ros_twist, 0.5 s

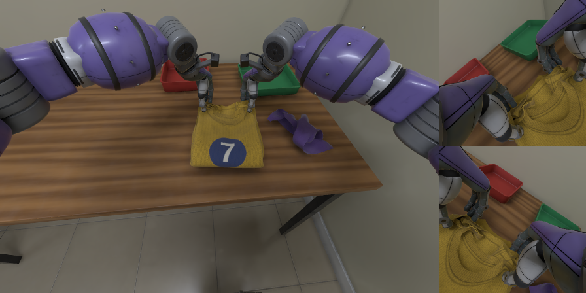R 635 -90 86, -18 6 -98, 97 17 -17, 34, tips 15 23 124, 21 72 126, 4 72 125, -13 72 122. L 638 44 87, -18 -6 -98, -96 21 16, 36, tips 15 -22 124, 21 -72 126, 4 -73 125, -13 -73 122. Base. Head 0 52. Camera 185 0 436, 62 0 -78, 0 -100 0

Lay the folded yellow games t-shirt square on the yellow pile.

right_twist: {linear: {x: 0.031, y: 0.003, z: 0.005}, angular: {x: 0.02, y: -0.21, z: 0.01}}
right_gripper: {position: 0.045}
right_thumb: {thumb_x: 0.000, thumb_y: -0.001, thumb_z: 0.000}
right_index: {index_x: 0.000, index_y: 0.001, index_z: -0.002}
right_middle: {middle_x: 0.000, middle_y: 0.003, middle_z: 0.000}
right_ring: {ring_x: 0.000, ring_y: 0.001, ring_z: 0.000}
left_twist: {linear: {x: 0.030, y: -0.002, z: 0.005}, angular: {x: -0.02, y: -0.21, z: 0.00}}
left_gripper: {position: 0.047}
left_thumb: {thumb_x: 0.000, thumb_y: 0.003, thumb_z: 0.000}
left_index: {index_x: 0.000, index_y: -0.002, index_z: -0.002}
left_middle: {middle_x: 0.000, middle_y: -0.004, middle_z: 0.000}
left_ring: {ring_x: 0.000, ring_y: -0.003, ring_z: 0.000}
cmd_vel: {linear: {x: 0.000, y: 0.000}, angular: {z: 0.000}}
head: {pan: 0.00, tilt: 0.00}
